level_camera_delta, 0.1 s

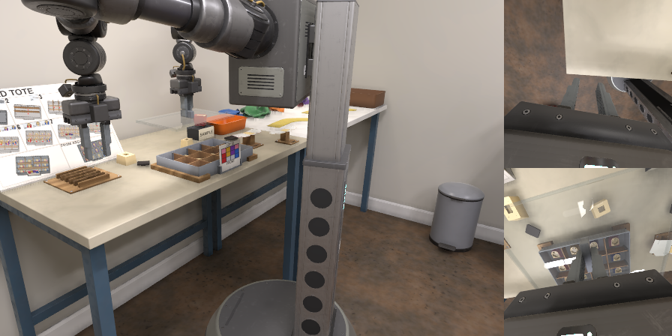R -230 263 1336, -1 100 1, 58 0 81, 14. L -350 253 817, 0 100 0, 70 0 72, 32. Base. Camera 425, 0 33 94, 100 -1 0

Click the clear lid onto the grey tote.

R539503457500500499487 L500500500 B500500500
